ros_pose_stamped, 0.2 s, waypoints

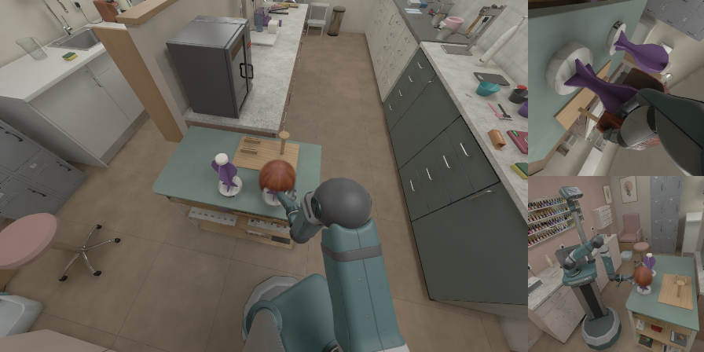R 268 531 168, 80 54 -26, -55 83 0, 3, tips 17 35 125, 22 54 126, 4 52 124. Base. Head 63 57. Camera -28 235 891, 25 48 -84, 89 -46 0
pose: {position: {x: 0.2682, y: 0.5306, z: 0.1680}, orientation: {x: -0.229, y: 0.761, z: 0.177, w: 0.581}}
gripper: {position: 0.0029}
thumb: {thumb_x: 0.0167, thumb_y: 0.0351, thumb_z: 0.1248}
index: {index_x: 0.0216, index_y: 0.0542, index_z: 0.1259}
middle: {middle_x: 0.0040, middle_y: 0.0518, middle_z: 0.1243}
base: {forward: 0.0000, left: 0.0000, turn_left: 0.000}
head: {pan: 1.098, tilt: 1.001}

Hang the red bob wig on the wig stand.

pose: {position: {x: 0.2682, y: 0.5307, z: 0.1680}, orientation: {x: -0.229, y: 0.761, z: 0.177, w: 0.581}}
gripper: {position: 0.0129}
thumb: {thumb_x: 0.0167, thumb_y: 0.0291, thumb_z: 0.1243}
index: {index_x: 0.0215, index_y: 0.0617, index_z: 0.1254}
middle: {middle_x: 0.0040, middle_y: 0.0593, middle_z: 0.1242}
base: {forward: 0.0002, left: 0.0000, turn_left: 0.000}
